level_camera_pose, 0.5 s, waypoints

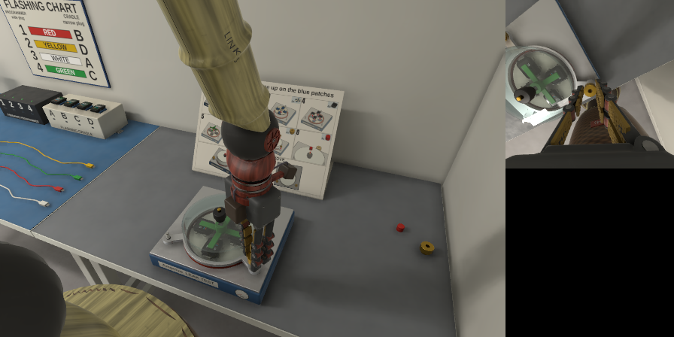R -10 505 379, 0 100 0, 65 0 -76, 25. Base. Camera 1393, -2 61 79, 100 3 0
R497626345500600500565500424025 B500500500

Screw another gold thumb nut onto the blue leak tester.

R497630345500600500566500425000
